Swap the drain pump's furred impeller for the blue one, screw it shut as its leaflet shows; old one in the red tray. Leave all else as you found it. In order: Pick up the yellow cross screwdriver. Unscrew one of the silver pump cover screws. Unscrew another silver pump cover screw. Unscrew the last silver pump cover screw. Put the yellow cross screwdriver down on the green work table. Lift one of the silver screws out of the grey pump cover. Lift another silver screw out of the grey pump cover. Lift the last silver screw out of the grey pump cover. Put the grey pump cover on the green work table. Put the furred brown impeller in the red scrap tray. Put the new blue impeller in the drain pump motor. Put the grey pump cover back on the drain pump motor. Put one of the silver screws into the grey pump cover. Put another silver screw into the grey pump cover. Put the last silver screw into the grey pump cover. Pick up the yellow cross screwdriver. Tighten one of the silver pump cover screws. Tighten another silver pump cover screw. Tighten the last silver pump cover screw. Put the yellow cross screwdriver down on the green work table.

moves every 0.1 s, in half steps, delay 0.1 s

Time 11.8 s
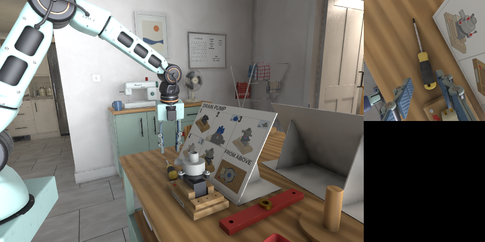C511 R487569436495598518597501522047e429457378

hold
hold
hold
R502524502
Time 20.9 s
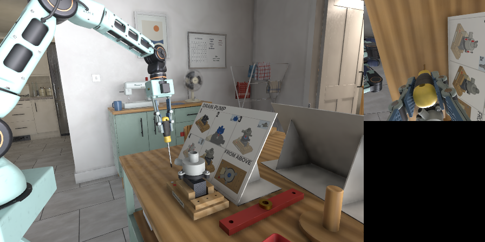C511 R483546443510599486581500558030e421449390

R500456500e500456500
R500456500e500456500
R500458500e498458500
R500458500e500458500
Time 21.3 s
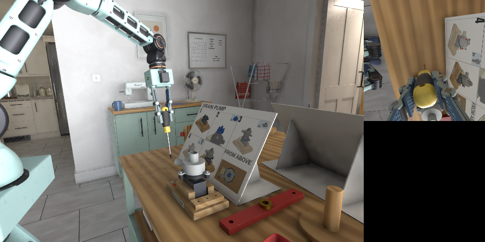C511 R483537443510599486581500558030e421440390

R500460500e500458500
R500458500e500456500
R500458500e500458500
R500462500e500458500
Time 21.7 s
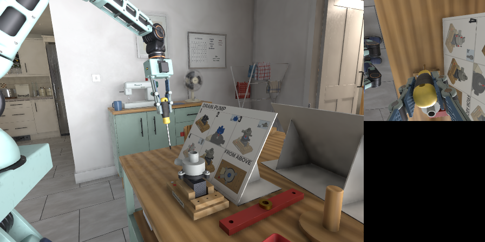C511 R483528443510599486581500558030e421431390

R500476500e502466502
hold
hold
hold
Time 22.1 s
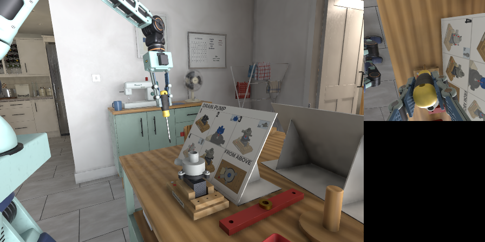C511 R483522443510599486581500558030e422424390

hold
hold
R518486466506538502500
R537474430512576504500
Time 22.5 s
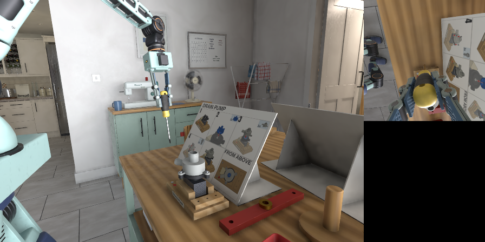C511 R483522443510599486581500558030e422424390

R543468410516590504500
R537470408514590504500
R529474408512588500500
R525480406510586498500
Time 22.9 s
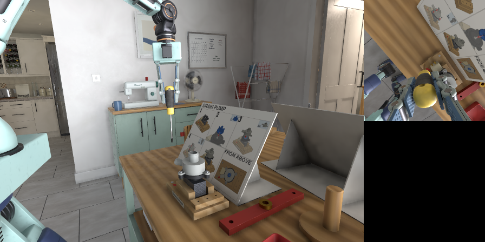C511 R491517426501600494600500501030e422421381

R521486404506582498500
R521492402502582498500
R523502406500580498500
R521516418500574500500
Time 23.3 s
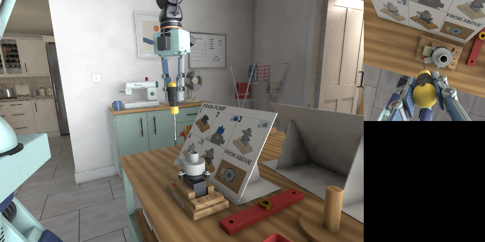C511 R495514405500600500581500441030e418416373

R513536444498556500500
R506552474498536500500
R502558494498524500500
R502556498498520500500
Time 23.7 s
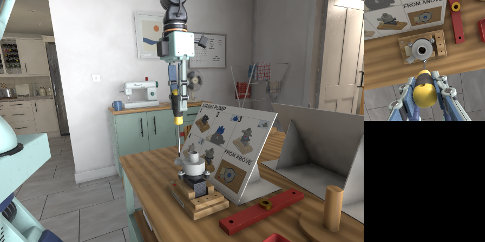C511 R498521392500600500549500413030e420417372

R502534498
R498512500500504498500
hold
hold
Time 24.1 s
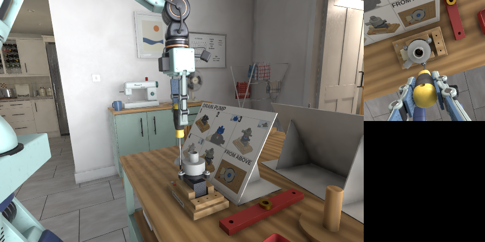C511 R498529392500600499540499408030e422418374

R500502500
R500506500502500502500
R500512500
R500512500
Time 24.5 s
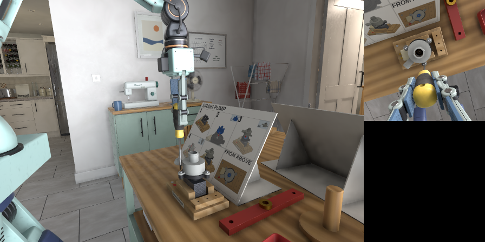C511 R498529392501600500540499408030e422418374

R500508500
hold
hold
R498502502500450500500
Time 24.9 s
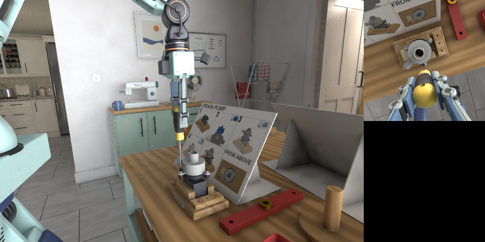C511 R498531392500600500540500408030e423419374

R498502504500400500500
R496500504500382502500
R496500502500382502500
R494500500500380500500
